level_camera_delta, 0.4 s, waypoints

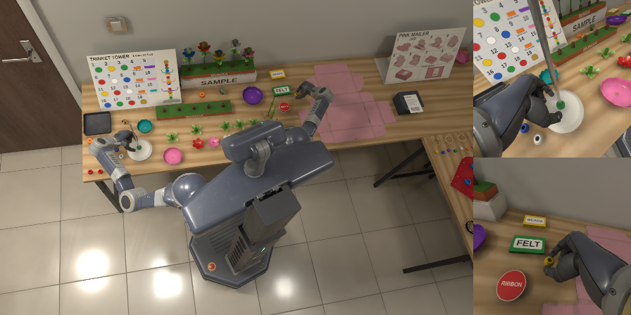R 475 1633 1116, -42 91 4, 8 0 100, 10, tips 15 27 124, 16 61 126, 6 44 70, -10 40 62, -21 40 56. L -363 1614 764, 42 91 -4, -9 0 -100, 24, tips 15 -20 124, 15 -74 125, 7 -44 74, -10 -40 66, -21 -39 59. Base. Camera 1685, 8 91 40, 100 -8 0

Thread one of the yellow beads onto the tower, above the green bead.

R475411517500488500490t500505499i501495499m500500497r500501498l500501498 L469462449499502499499t500500500i500500500m500500500r500500500l500500500 B500500500
